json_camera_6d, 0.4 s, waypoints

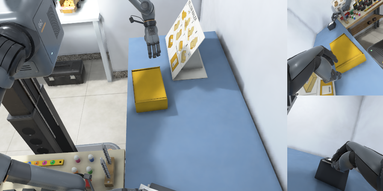R -15 347 844, 83 20 53, 56 -37 -74, 0, tips 17 42 123, 24 55 125, 6 59 124, -13 40 61. L 38 -226 1289, 8 69 72, -19 -70 69, 34, tips 17 -22 123, 26 -72 124, 6 -72 124, -15 -72 121. Base. Camera 932, -8 -68 -72
{"right": {"position": [-0.015, 0.347, 0.844], "rotation": [-0.048, -0.905, 0.423, 0.561, -0.375, -0.738], "gripper": 0.000, "thumb": [0.017, 0.042, 0.123], "index": [0.024, 0.055, 0.125], "middle": [0.006, 0.059, 0.124], "ring": [-0.013, 0.040, 0.061]}, "left": {"position": [0.038, -0.226, 1.289], "rotation": [-0.979, 0.191, -0.076, -0.190, -0.701, 0.688], "gripper": 0.034, "thumb": [0.017, -0.022, 0.123], "index": [0.026, -0.072, 0.124], "middle": [0.006, -0.072, 0.124], "ring": [-0.015, -0.072, 0.121]}, "base": [0.000, 0.000, 0.000]}

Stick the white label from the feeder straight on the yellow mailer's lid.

{"right": {"position": [-0.019, 0.337, 0.836], "rotation": [-0.047, -0.905, 0.422, 0.566, -0.372, -0.736], "gripper": 0.000, "thumb": [0.018, 0.051, 0.120], "index": [0.023, 0.048, 0.122], "middle": [0.006, 0.054, 0.122], "ring": [-0.013, 0.040, 0.059]}, "left": {"position": [0.039, -0.225, 1.289], "rotation": [-0.979, 0.191, -0.077, -0.190, -0.701, 0.687], "gripper": 0.034, "thumb": [0.017, -0.021, 0.123], "index": [0.025, -0.072, 0.124], "middle": [0.006, -0.072, 0.124], "ring": [-0.015, -0.072, 0.121]}, "base": [0.000, 0.000, 0.000]}
